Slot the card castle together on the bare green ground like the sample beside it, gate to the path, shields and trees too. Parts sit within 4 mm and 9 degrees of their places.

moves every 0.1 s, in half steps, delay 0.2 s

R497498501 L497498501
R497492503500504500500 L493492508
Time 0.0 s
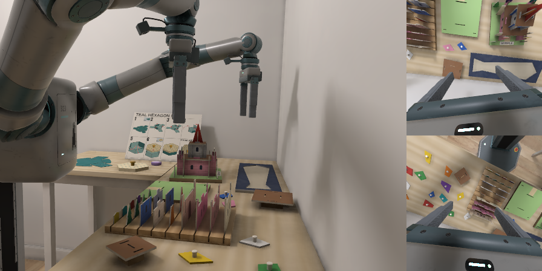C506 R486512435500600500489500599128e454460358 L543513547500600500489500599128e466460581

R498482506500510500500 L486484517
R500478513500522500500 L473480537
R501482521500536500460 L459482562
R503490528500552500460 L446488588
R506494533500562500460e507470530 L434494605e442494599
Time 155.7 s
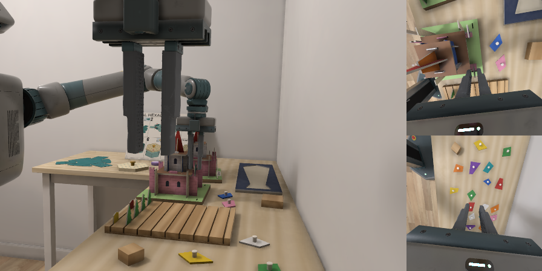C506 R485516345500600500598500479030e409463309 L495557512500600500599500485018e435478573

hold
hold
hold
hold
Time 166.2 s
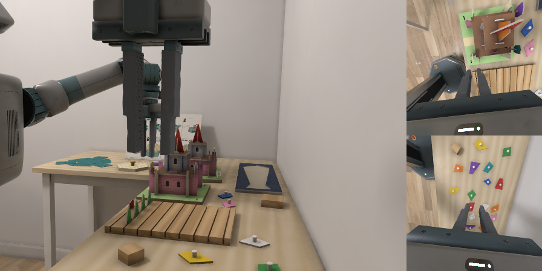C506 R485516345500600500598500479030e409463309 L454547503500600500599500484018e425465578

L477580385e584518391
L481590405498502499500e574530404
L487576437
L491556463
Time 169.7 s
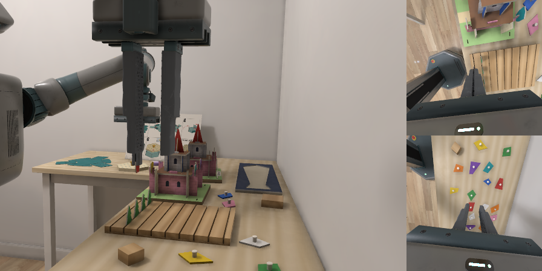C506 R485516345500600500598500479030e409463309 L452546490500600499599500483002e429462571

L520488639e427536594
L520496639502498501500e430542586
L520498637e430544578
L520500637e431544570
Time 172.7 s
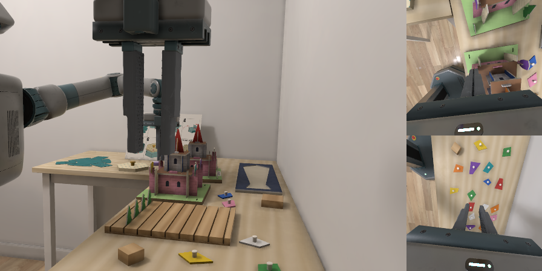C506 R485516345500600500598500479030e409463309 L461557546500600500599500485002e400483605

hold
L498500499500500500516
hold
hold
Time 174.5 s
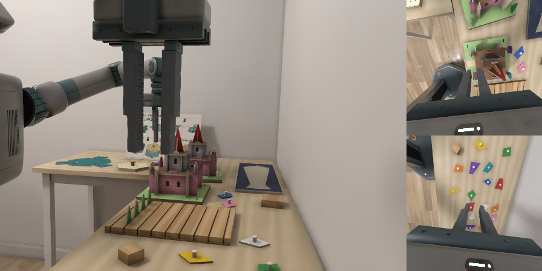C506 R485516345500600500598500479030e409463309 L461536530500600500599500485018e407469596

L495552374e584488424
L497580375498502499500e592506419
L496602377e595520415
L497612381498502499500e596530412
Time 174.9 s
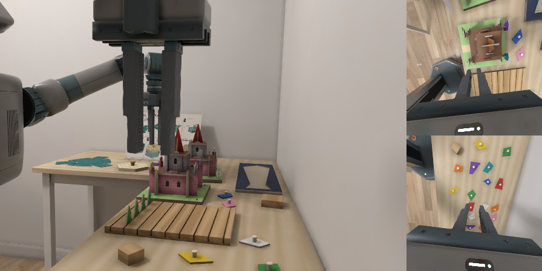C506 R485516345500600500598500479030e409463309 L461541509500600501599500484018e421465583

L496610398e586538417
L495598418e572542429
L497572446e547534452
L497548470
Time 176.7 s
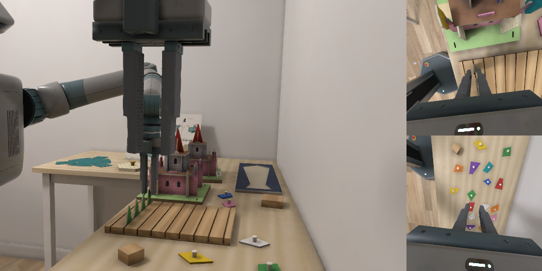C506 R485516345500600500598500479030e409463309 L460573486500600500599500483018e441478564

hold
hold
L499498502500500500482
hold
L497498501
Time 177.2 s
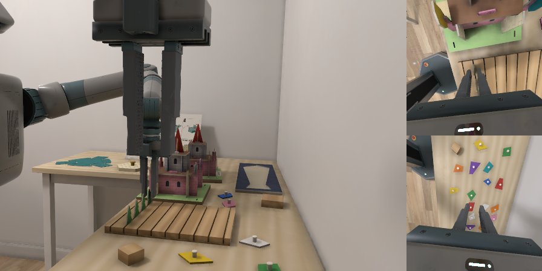C506 R485516345500600500598500479030e409463309 L460574486500600500598500483018e441478564

hold
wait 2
L497490501
L497476501
L497450501e489470503
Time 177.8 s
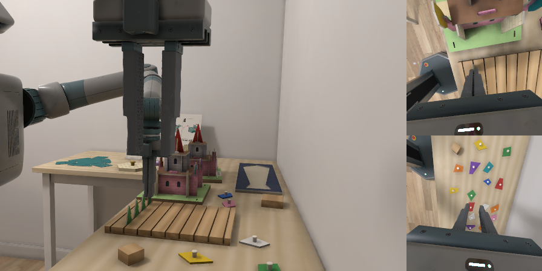C506 R485516345500600500598500479030e409463309 L460574486500600500598500483002e441478564

L501426504e481460506
L506400513e470448513
L515384526e461446523
L531374548e453450533
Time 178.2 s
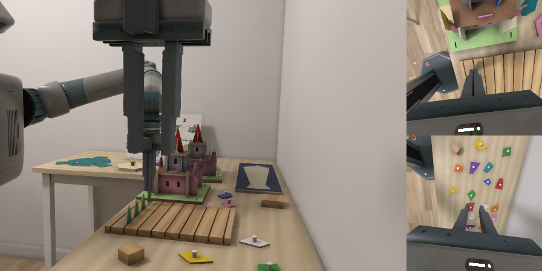C506 R485516345500600500598500479030e409463309 L461566486500600500598500483002e438472565

L545372567e451460541
L557382588500498500500e451474545
L564396599e457484543
L569420605e467496537
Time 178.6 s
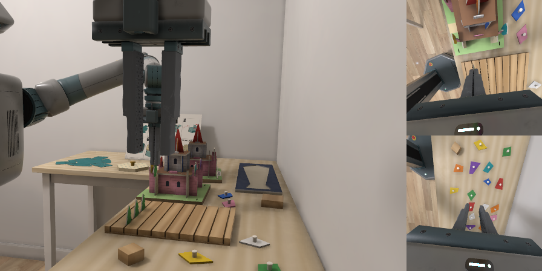C506 R485516345500600500598500479030e409463309 L467544494500600500598500483002e430464572

L571444605e477506532
L572470608e485516527
L572488608e493522523
L572498608e496524518
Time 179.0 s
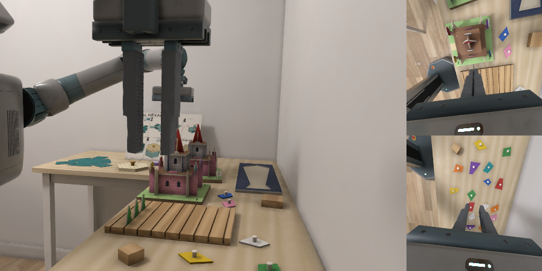C506 R485516345500600500598500479030e409463309 L479531511499600499599500483002e424464578

L572500608501498498500e502524513
L571504605e506524508
L569510603
L562528592
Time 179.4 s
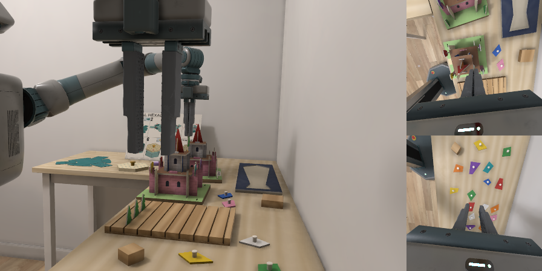C506 R485516345500600500598500479030e409463309 L491531530499600499599501484002e423468582

L554552579
L538582557
L524604537e516550508
L509616518e514552509
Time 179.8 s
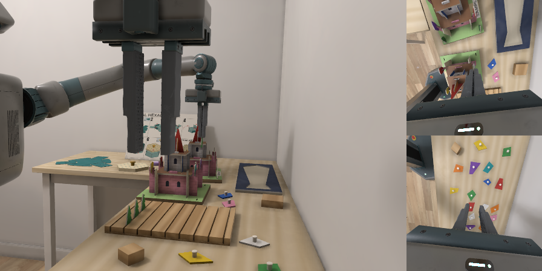C506 R485516345500600500598500479030e409463309 L501535543499600499599500484002e425472582

L502620507e512552508
L497614501e513552506
L498600499
L498572499
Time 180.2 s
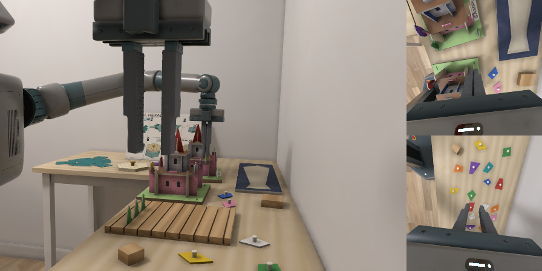C506 R485516345500600500598500479030e409463309 L504556548500600500599500484002e427483585

L498548499
L497524501
hold
hold
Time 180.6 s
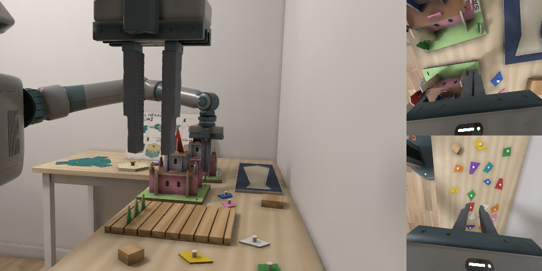C506 R485516345500600500598500479030e409463309 L505569548500600500599500484002e428488585

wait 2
L498500499500498500500
L498502499
L498506499
L497510501
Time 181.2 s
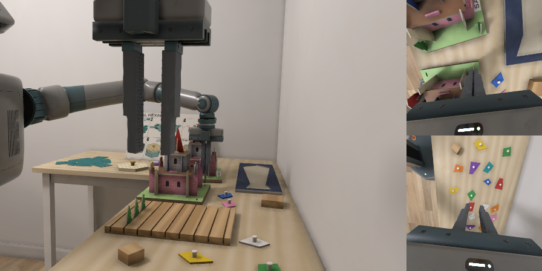C506 R485516345500600500598500479030e409463309 L504569548500600500599500485002e428489585

L497512501
L497512501
L497512501
L498512499
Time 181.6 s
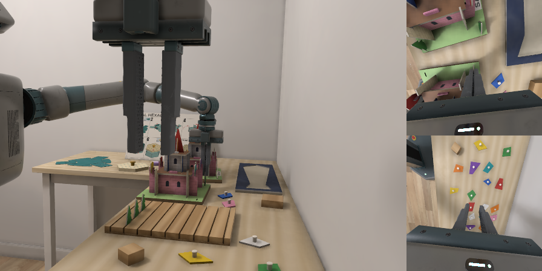C506 R485516345500600500598500479030e409463309 L504571548500600500599500485002e428489585

L498512499
hold
hold
hold
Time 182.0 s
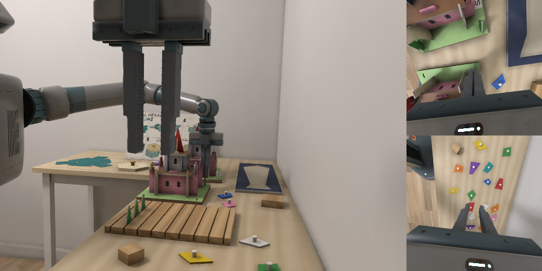C506 R485516345500600500598500479030e409463309 L504574548500600500599500485002e429491586

L497500501500500500516
hold
hold
hold
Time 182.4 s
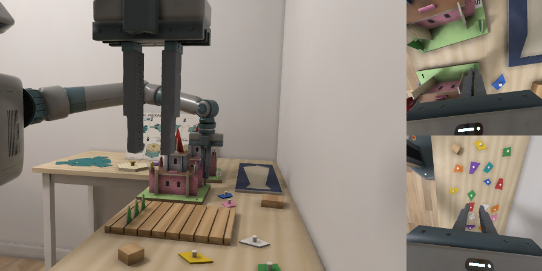C506 R485516345500600500598500479030e409463309 L504574548500600500599500485018e429491585

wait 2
L498488499
L498476499
L498452499e500476494
L497432501e498466493
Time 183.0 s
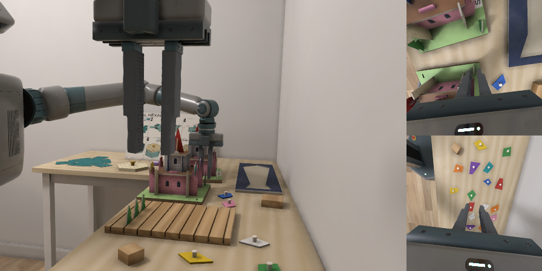C506 R485516345500600500598500479030e409463309 L504573548500600500599500485018e429491586

L497406501e497456491
L496392499e495454490
L494380492e496450486
L487378481e495446484
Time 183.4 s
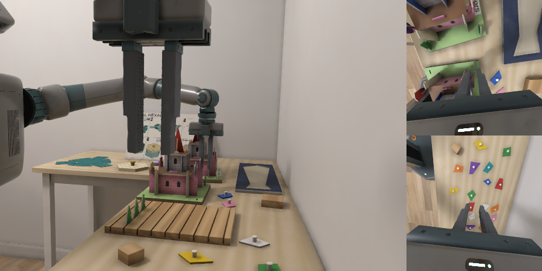C506 R485516345500600500598500479030e409463309 L504559548500600500599500485018e427484585

L475380462e495444482
L462388443e494444479
L450404422e497448478
L441424409e497454478
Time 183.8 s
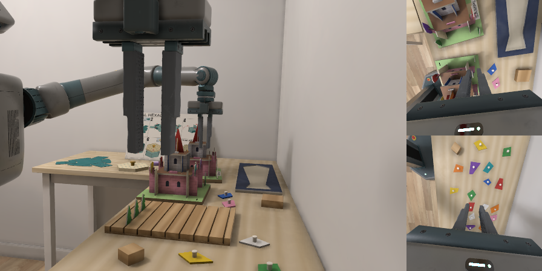C506 R485516345500600500598500479030e409463309 L501539543500600500599500485018e425474583

L436452399e501462477
L435474397500502500500e506470475
L435488397e511476474
L435496397e514478471
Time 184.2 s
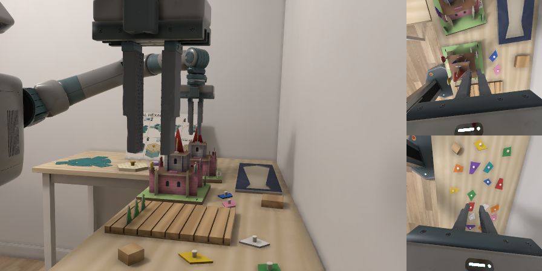C506 R485516345500600500598500479030e409463309 L491529526501600500599499485018e424466580

L435504397e518478466
L433514396
L433534396
L433554396499502502500
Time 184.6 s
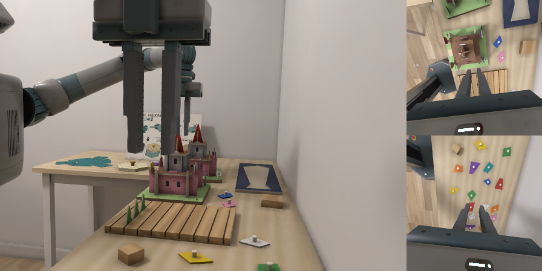C506 R485516345500600500598500479030e409463309 L482529511501600501599499484018e425463576

L435580397e547512448
L436600399e550518443
L436612401e556526438
L438616406e560538433
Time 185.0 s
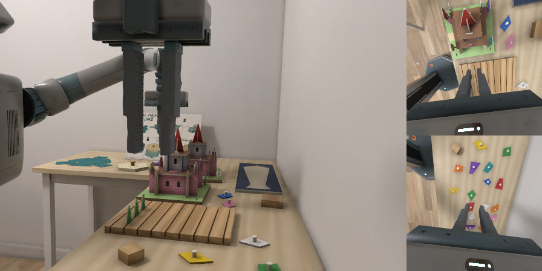C506 R485516345500600500598500479030e409463309 L469541491500600501599500484018e433462566

L447606419e555538436
L457592438e545538445
L471566459e531528462
L482544477
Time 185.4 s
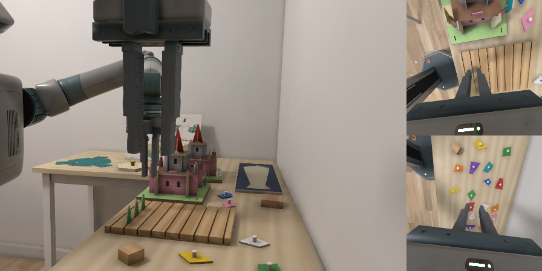C506 R485516345500600500598500479030e409463309 L460560476500600501599500484018e442468555

hold
L496508499
hold
hold
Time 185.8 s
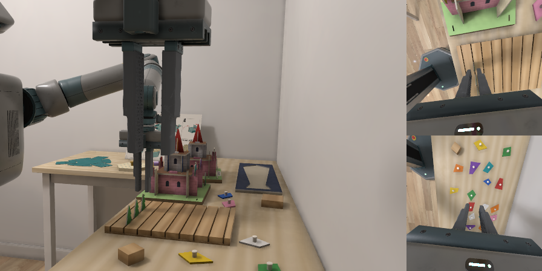C506 R485516345500600500598500479030e409463309 L458566473500600501599500484018e445470552

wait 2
L497506503
L497514503
L497528503
L497538503
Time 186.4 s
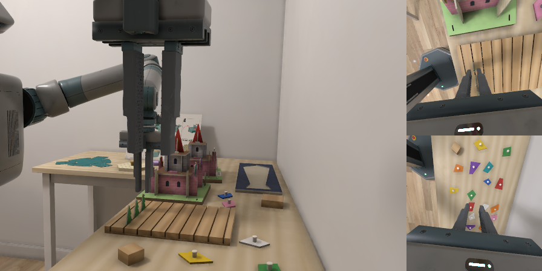C506 R485516345500600500598500479030e409463309 L458567473500600500599500484018e445471552

L497536503
L497528501498502499500
L497516501
hold
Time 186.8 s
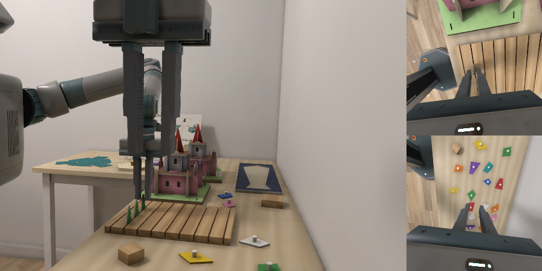C506 R485516345500600500598500479030e409463309 L458573473500600500599500483018e446475552

hold
hold
L499498502500500500482
hold
hold
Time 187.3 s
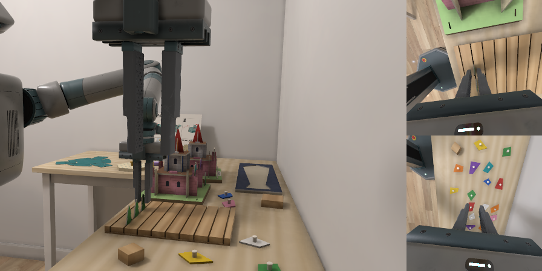C506 R485516345500600500598500479030e409463309 L458574473500600500598500483018e447476552

L497498501
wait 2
L497486501
L497470501
L499438502
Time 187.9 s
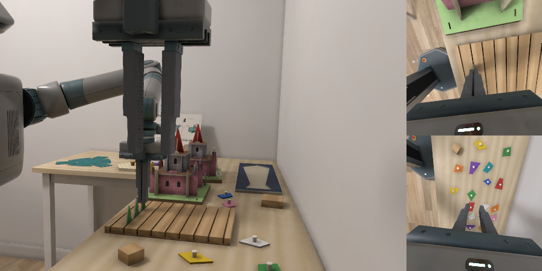C506 R485516345500600500598500479030e409463309 L458574473500600500598500483002e447476552

L503412505e477450507
L516394516
L534392530
L560410549500498500500
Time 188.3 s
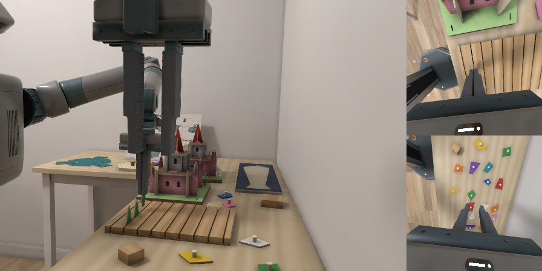C506 R485516345500600500598500479030e409463309 L458566473500600500598500483002e444471553

L583436567
L598466579e487512534
L607486586e493520529
L609500586501498498500e499526521
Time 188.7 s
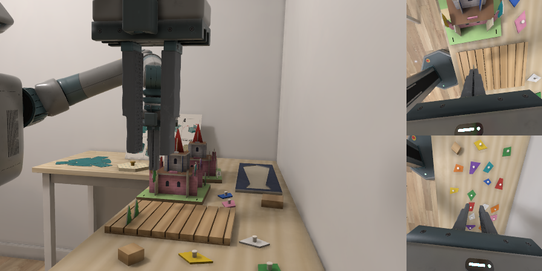C506 R485516345500600500598500479030e409463309 L470549482500600499599500483002e438466561

L607512586e505532516
L595536575e514544509
L578562564
L551586542
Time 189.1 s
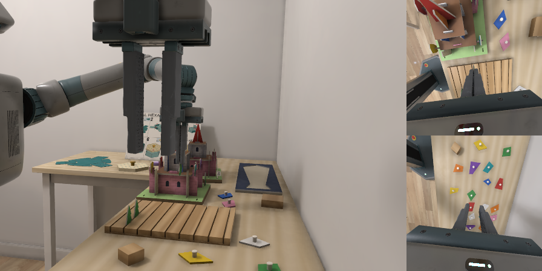C506 R485516345500600500598500479030e409463309 L488549496499600499599501484002e438471564

L528596524
L511582512
L503558505e512528496
L499530502e508512494
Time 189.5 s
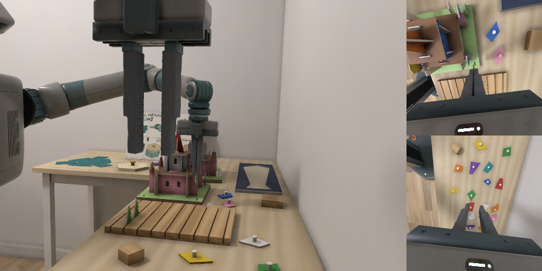C506 R485516345500600500598500479030e409463309 L497564503500600500599500484002e441481565

Le506506494
hold
L497500501
hold
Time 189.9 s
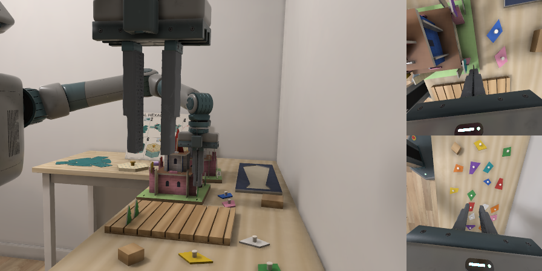C506 R485516345500600500598500479030e409463309 L498569503500600500599500484002e442482565

hold
L497498501500498500500
L496500501
L496504501
L497508501
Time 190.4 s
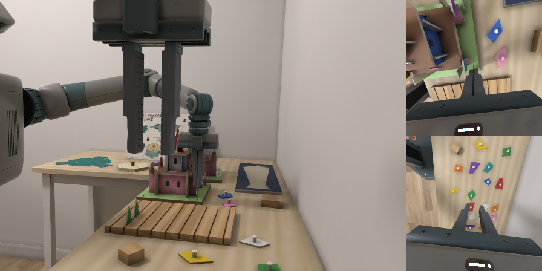C506 R485516345500600500598500479030e409463309 L497569503500600500599500485002e442482565

L497512501
L497514501
L497514501
L497514501
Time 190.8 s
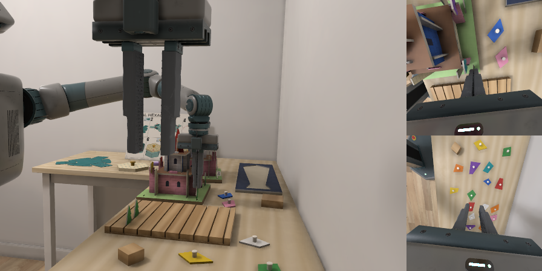C506 R485516345500600500598500479030e409463309 L497571503500600500599500485002e442484565

L497512501
L497510501
hold
hold
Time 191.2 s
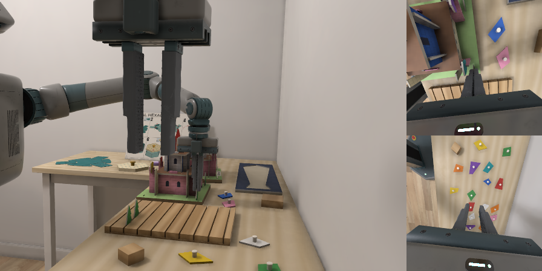C506 R485516345500600500598500479030e409463309 L497574503500600500599500485002e443485565

hold
L499500502500500500516
hold
hold
L497498501
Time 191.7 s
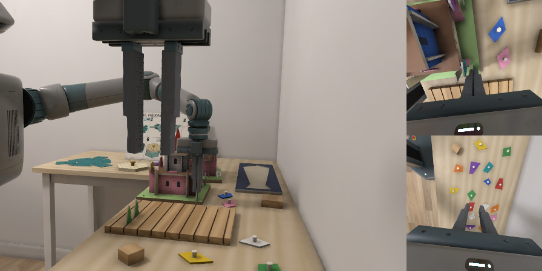C506 R485516345500600500598500479030e409463309 L497574503500600500599500485015e443485565

hold
hold
hold
L499484502
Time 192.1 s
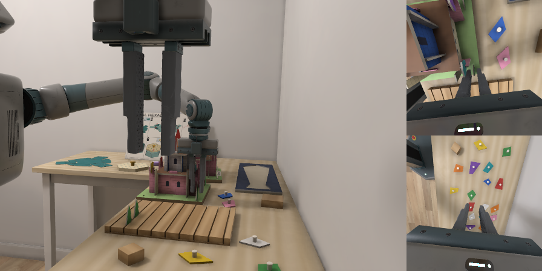C506 R485516345500600500598500479030e409463309 L497574503500600500599500485018e443485565

L499468502
L497436501e493468496
L494412500e489454494
L487392489e485444493
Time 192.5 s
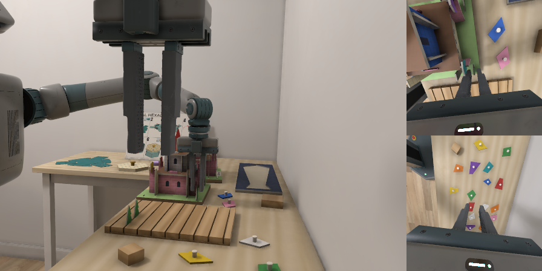C506 R485516345500600500598500479030e409463309 L497571503500600500599500485018e442483565

L474392477e487444487
L452412453
L431438433
L414466415500502500500
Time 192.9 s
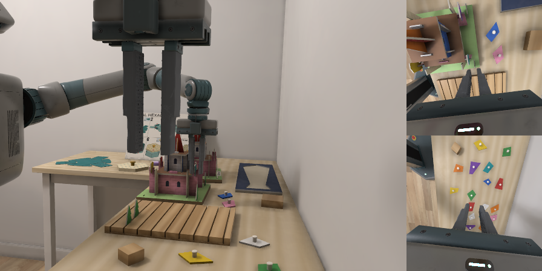C506 R485516345500600500598500479030e409463309 L495554500500600500599500485018e439473564

L405486406e509468459
L400498400e515470448
L399504397499502502500e517474440
L399520397e524484434
